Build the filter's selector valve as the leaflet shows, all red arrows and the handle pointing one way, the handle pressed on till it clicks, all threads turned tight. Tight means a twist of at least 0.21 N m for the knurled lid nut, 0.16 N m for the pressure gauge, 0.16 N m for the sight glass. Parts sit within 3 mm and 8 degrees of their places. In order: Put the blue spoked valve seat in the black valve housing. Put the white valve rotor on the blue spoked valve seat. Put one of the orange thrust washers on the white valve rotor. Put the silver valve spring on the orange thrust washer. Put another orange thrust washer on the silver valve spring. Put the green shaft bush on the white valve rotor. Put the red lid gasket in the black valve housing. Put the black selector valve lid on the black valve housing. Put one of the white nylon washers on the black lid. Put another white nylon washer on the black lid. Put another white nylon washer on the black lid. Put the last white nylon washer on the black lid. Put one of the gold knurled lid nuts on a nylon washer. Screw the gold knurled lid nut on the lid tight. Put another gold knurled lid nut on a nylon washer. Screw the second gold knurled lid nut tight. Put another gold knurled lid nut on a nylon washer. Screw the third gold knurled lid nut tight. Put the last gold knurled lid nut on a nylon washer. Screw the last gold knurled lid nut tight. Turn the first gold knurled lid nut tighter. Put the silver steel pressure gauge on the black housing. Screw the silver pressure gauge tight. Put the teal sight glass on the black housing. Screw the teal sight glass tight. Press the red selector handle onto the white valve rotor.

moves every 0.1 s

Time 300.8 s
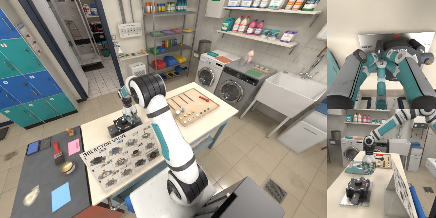C545 R432675396500600499407500536018t500484646i516495647m510514646r489514647l484495646e484557328 E467544

R452503473
R454506474
R461512477r512488491
R471518482
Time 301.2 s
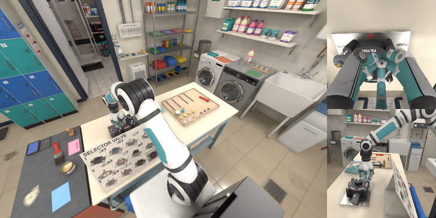C544 R412678384500600499407501536018t500484646i516495647m510514646r489514647l484495646e474561325 E467544

R484521490
R496520497
R502512500
R502504500
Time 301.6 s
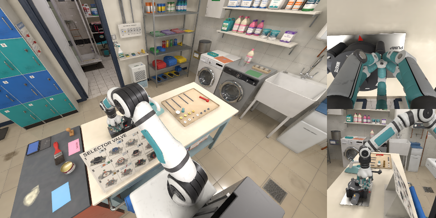C545 R408686382500600499407500536018t500484646i516495647m510514646r490515647l484495646e470565326 E467544

hold
hold
Rm491487491r510486491
hold
R502498500
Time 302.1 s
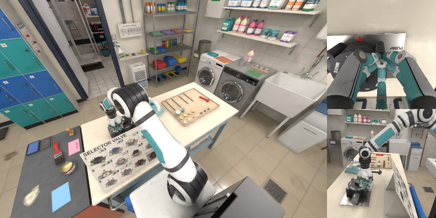C544 R408687382500600499407500536018t500484646i516495647m509514646r490515647l484495646e470565326 E467544

R503498501
hold
hold
hold
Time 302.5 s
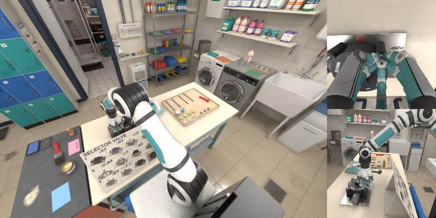C544 R408686382500600499407500536018t500484646i516495647m509514646r489514647l484495646e470565326 E467544

R502503499
R502506499
R502507500
R501506500
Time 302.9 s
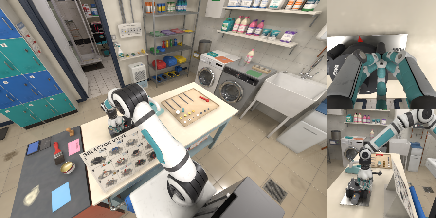C544 R408689382500600499407500536018t500484646i516495647m509514646r489514647l484495646e470566327 E467544

R501507500
R501506500
R502503500
hold
hold
